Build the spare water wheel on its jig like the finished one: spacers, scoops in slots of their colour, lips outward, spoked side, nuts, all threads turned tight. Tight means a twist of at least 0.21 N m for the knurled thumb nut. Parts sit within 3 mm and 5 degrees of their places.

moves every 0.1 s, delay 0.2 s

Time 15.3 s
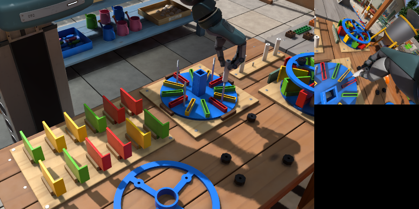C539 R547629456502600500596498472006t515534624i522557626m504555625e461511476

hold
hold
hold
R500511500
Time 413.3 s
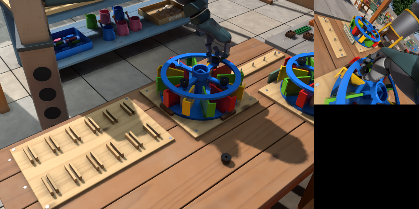C539 R544643485500600500590500456007t506530625i525560625m506545577e481512512

hold
Rt505500500i497501500
Rt503497499i498504500
Rt502495499i498505500
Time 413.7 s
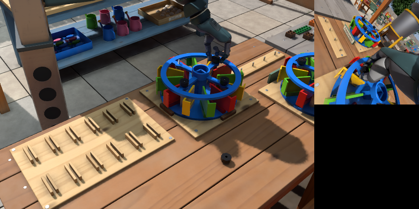C539 R544643485501600500590500456011t514528625i517563626m506545577e481512512

Rt499497499i501504499
Rt492499500i508501500
Rt485504500i514497500
Rt483507500i515493500
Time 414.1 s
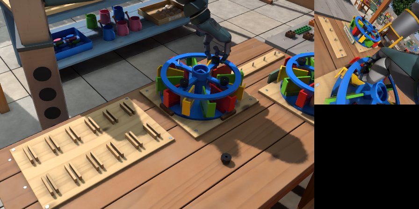C539 R544643485500600500590500456017t516524624i516568625m506545577e481511512

Rt489509500i509492500
Rt500511500i501490499
Rt508514499i494487497
Rt511514498i492486495
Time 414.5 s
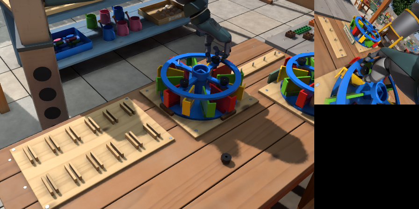C539 R544643485500600500590500456007t499531625i531562626m506545577e481511512

Rt512509499i494491497
Rt513508499
Rt513509498i494491496
Rt514510497
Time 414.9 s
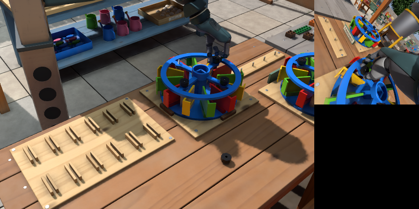C539 R544643485500600500590500456003t502533625i528558625m506545577e481511512

Ri493490495
Rt514512496i494490495
Rt513513496i494489496
Rt512515496i496487496
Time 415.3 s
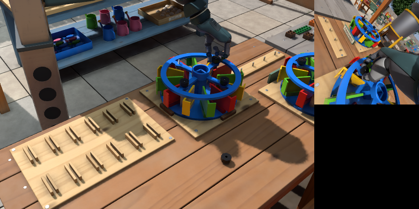C539 R544643485501600500590500456008t507530625i523561626m506545577e481512512

hold
Rt504498500i497502500
Rt503495500i498505500
Rt501495499
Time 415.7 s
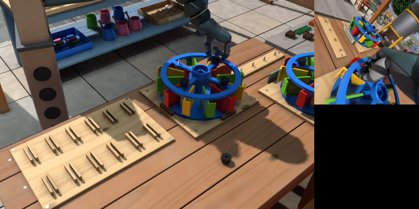C539 R544643485501600500590499456011t515528625i516564626m506545577e481512512

Rt495497499i505503499
Rt487502500i512499500
Rt483506500i516494500
Rt487509500i513492500
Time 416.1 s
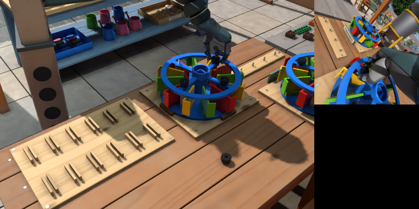C539 R544643485500600500590500456018t514523624i517568625m506545577e481511512

Rt496510500i505491499
Rt505513499i496488497
Rt511514498i492486496
Rt512509499i493490497
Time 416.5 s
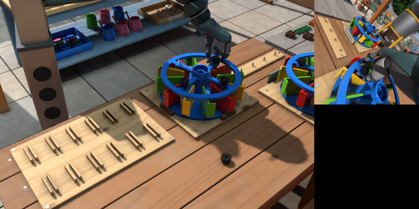C539 R544643485500600500590500456005t500532625i531560625m506545577e481511512

Rt512509499
Rt512509498i494491496
Rt513510498i494490496
Rt513511497i493490496
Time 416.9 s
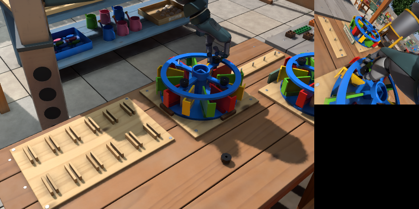C539 R544643485501600500590500456004t503533625i528558625m506545577e481511512

Rt514512496i494489495
Rt514513495i494489495
Rt513515495i495487495
hold
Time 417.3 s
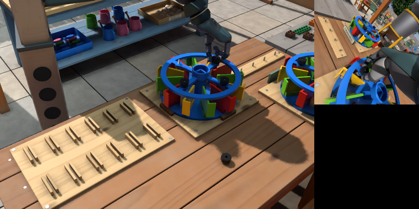C539 R544643485501600500590500456010t508529625i521562626m506545577e481512512

Rt504500500i497501500
Rt501497500i499504500
Rt500496500i499505500
Rt497497500i503503500
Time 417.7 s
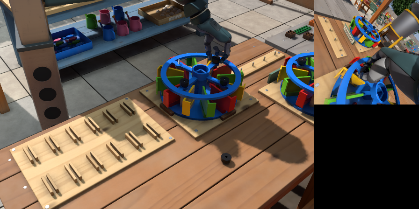C539 R544643485501600500590500456012t517528625i515564626m506545577e481512512

Rt490499500i509500500
Rt484504500i515496500
Rt484507500i515493500
Rt491509499i508492499
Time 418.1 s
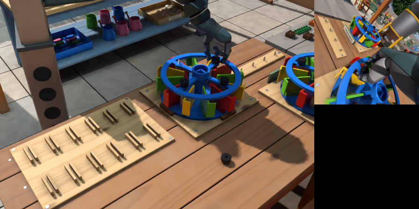C539 R544643485500600500590500456017t511524625i520568626m506545577e481511512

Rt501512499i499489498
Rt509514498i493486496
Rt511514498i492486496
Rt513509499i495491497
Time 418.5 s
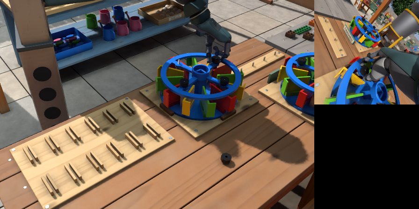C539 R544643485500600500590500456004t500533625i530558625m506545577e481511512

Ri494491497
Rt513510498i494491496
Rt513511497i493491496
Rt514512496i493490495
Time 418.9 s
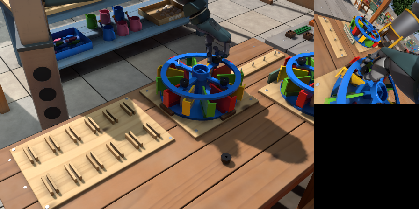C539 R544643485501600500590500456005t503531625i527558625m506545577e481511512

Rt514513496i494490496
Rt513515496i495488496
Rt511516496i496487496
Ri498487496
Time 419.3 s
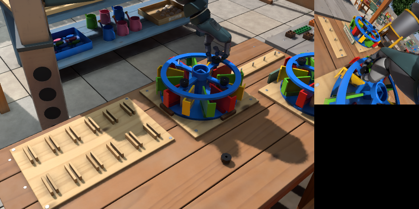C539 R544643485501600500590500456010t510528625i520562626m506545577e481512512

Rt505498500i497503500
Rt504496500i499506500
Rt502496500i500505500
Rt494498500i506502500
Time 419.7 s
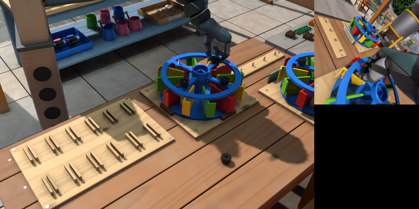C539 R544643485501600500590499456012t514527625i515564626m506545577e481511512

Rt487502500i513498500
Rt484506500i516494500
Rt488509499i511492499
Rt498511499i503490499
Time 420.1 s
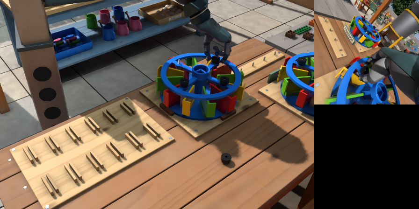C539 R544643485500600500590500456016t508525625i524567626m506545577e481511512

Rt507513499i495487497
Rt511514498i492486496
Rt513509499i494491497
hold
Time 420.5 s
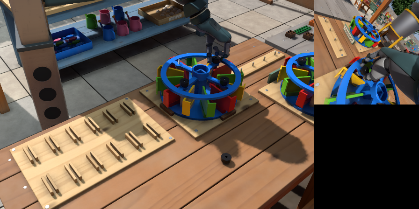C539 R544643485500600500590500456003t501533625i530557625m506545577e481511512

Rt513509498i494492496
Rt514510498i494492496
Rt515511497i493491496
Rt515511497i493491496
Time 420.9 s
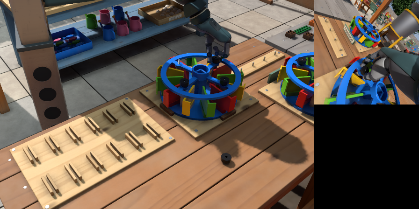C539 R544643485500600500590500456003t502532624i527557625m506545577e481511512

Rt516512496i494490496
Rt516514496i495489496
hold
Rt510499500i496503500
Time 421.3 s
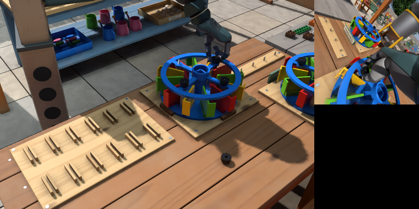C539 R544643486501600500590500456009t506529624i520562625m506545577e482512512

Rt510496500i497506500
Rt509496500i498506500
Rt499497500i503504500
R499500499t489500500i510500500
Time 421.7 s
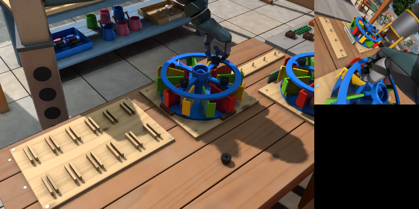C539 R544643486501600500590500456015t516526624i515566626m506545577e482511512

Rt483505500i515495500
Rt485508500i514493500
Rt493510500i506491499
Rt504512500i498489498
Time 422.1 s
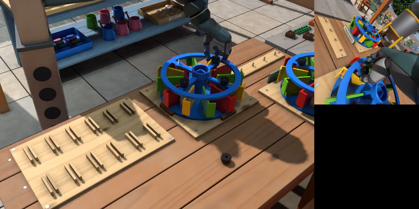C539 R544643485500600500590500456014t504526625i527566626m506545577e481511512

Rt510514498i492486496
Rt513510499
Rt512509499
Rt512509499i495491497
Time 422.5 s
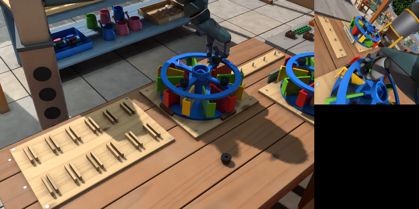C539 R544643485500600500590500456003t501533625i529558625m506545577e481511512

Rt512510498i494491496
Rt513510497
Rt514511497i494491496
Rt514511497i494491496
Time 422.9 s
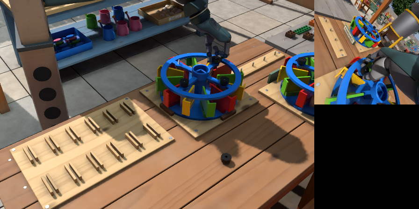C539 R544643486500600500590500456005t503532624i526559625m506545577e481511512

Rt514512497i494490496
Rt515513497i495489496
Rt511513497i497489496
Rt509507498i498495498
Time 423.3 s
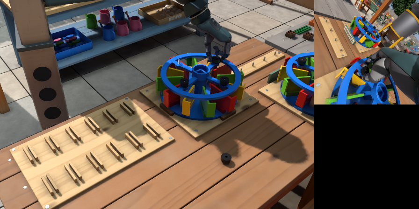C539 R544643486501600500590500456008t505530624i520561625m506545577e482512512

Rt508498500i499504500
Rt507494500i499507500
Rt506495501
Rt504497500i498504500
Rt503498500
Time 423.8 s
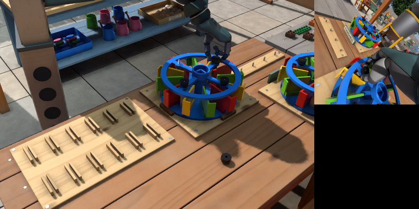C539 R544643486501600500590500456015t511525624i518567625m506545577e481511512

Rt503499500i498501500
Rt499500500i500499500
Rt500501500i499500500m500499498
Rt500501500m500499497
Rt501498500i498503500
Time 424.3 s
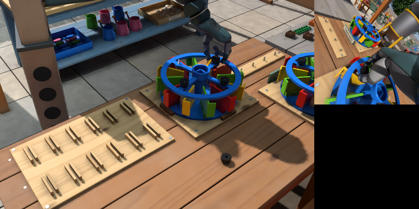C539 R544643485500600500590500456019t514523624i517569625m506544577e481511512

R500489499t501493500i499508500
R501474497
R504473483500503501500
R509483464500506501500i500502500
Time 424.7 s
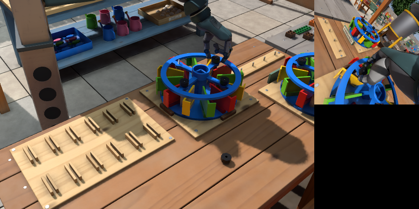C539 R544638485501600500590499456025t515519624i515575625m506544575e479508513

R511493450500507500500t500499500
R510498446500508500500
R506499445500508500500
R504500445500508500500
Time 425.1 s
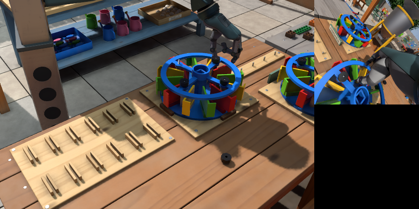C539 R549633467500600500585500447028t515517624i515577625m506544575e477510506

R502500444500508500500
R499500445499508500500
R496500445499507500500
R495500445499507500500
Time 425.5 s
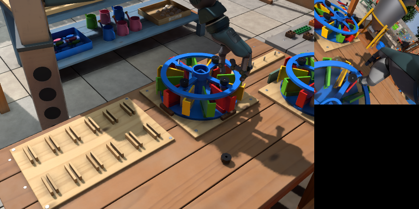C539 R550633446499600501579501439028t515517624i515577625m506544575e477516499

R494500445499508499500
R491501446500508499500
R489505447500507500500
R488510448499506500500
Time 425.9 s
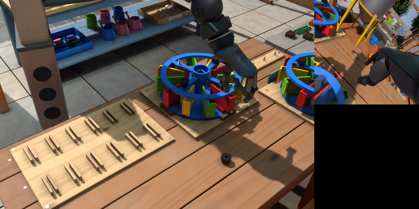C539 R548634420500600501571501429028t515517624i515577625m506544575e476526487

R489520458499505500500
R491530470499504500500
R494538483
R497542492
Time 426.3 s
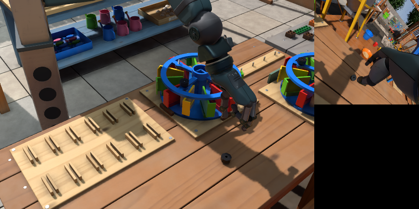C539 R544642403499600501565501424028t515517624i515577625m506544575e475541478

R499537498500501499500
R499529500
R499517501
R500507501
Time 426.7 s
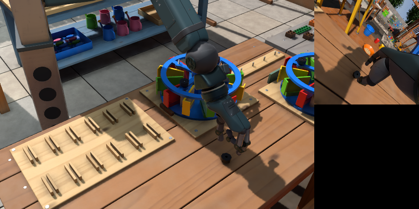C539 R543656401500600501564501423028t515517624i515577625m506544575e476552476

hold
hold
R500508500
R499517500
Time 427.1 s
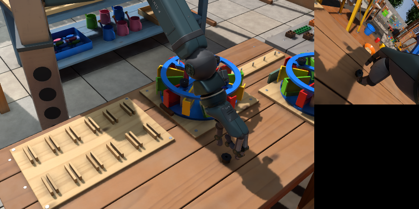C539 R543659401500600501564501423028t515517624i515577625m506544575e476555476

R499521500499499500500
R499517500
R499510501500500500500
hold
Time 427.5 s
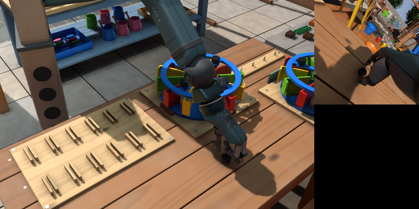C539 R543667401500600500565500424028t515517624i515577625m506544575e476561475

hold
R500500500t500505500i500495500
hold
Rt500505500i500495500
Rt500504500i500495500
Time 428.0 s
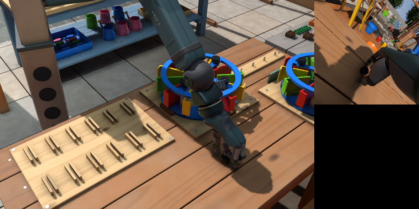C539 R543667401500600500564500423027t515517624i515576625m506544575e476562475

Rt500504500i500495500
Rt500504500i500495500
Rt500504500i500495500
Rt500504500i500495500
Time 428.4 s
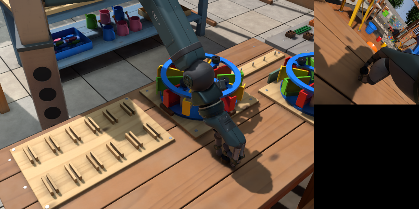C539 R543667401500600500564500423018t515524624i515569626m506543574e476562475

Rt500504500i500494500
Rt500502499i500497499
Rt500506498i501493498m500500498
Rt501511497i502490496m500500497
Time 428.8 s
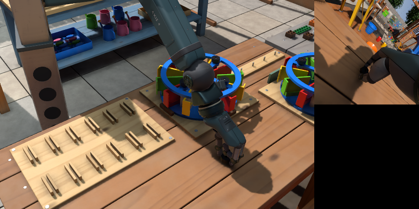C539 R543667401500600500564500423013t515526625i515565626m506543574e476562475

Rt501512497i502489497
Rt501512497m500500497
Ri501489497m500500497
Rt500512497m500500497
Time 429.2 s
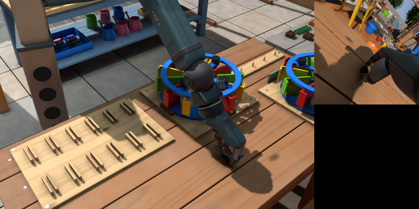C539 R543667401500600500564500423012t515527624i516564625m507544572e476562475

Rm500500497
R500497500t501512497i502488496m500500497
R500483500m500500497
R500467500m500500497
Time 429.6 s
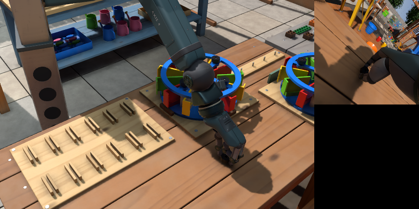C539 R543667401500600500564500423012t515527624i515564625m507544569e476562475

R500453500
R500446501m500500497
R500444503
R499447508500499500500
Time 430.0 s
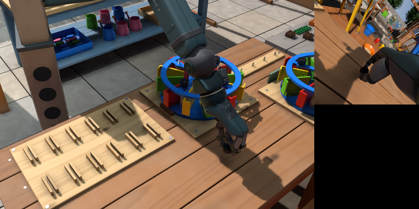C539 R543655401500600500564500423012t516527624i515564625m507544565e475551476

R497464525500498500500m500501499
R495481543500496500500
R492494553501495501500
R491499556501495501500
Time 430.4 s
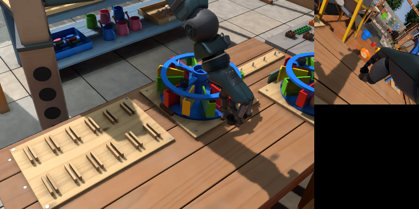C539 R542634408500600499566499425012t516527624i515564625m507544563e472528483

R489501556501495500500
R487501556500495500500
R485500555500495500500
R484500554501495501500
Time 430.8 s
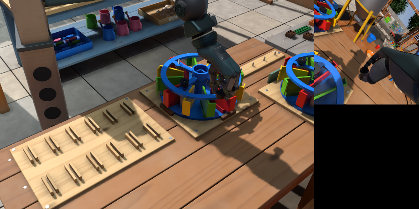C539 R538633428500600499571499429012t516527624i515564625m507545562e471517490

R482501554501495501500
R480501554501494501500
R478501553500494501500
R477500551500495500500
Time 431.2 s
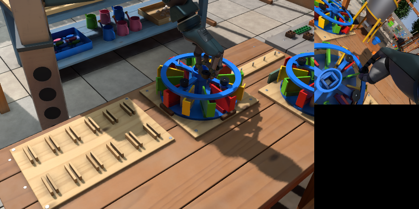C539 R529633454500600499577499436012t516527624i515564625m507545562e468505502

R475500549501495500500
R475502546501495501500
R482508533
R490513519501498500500
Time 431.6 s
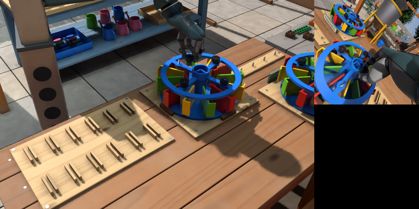C539 R518633475500600499581499442012t516527624i515564625m507545562e465498510

R497510508
R499504503
hold
hold
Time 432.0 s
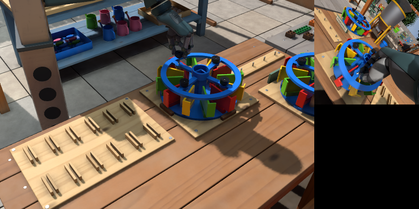C539 R514637482500600500583500444012t516527624i515564625m507545562e467500510

hold
hold
hold
R501501500
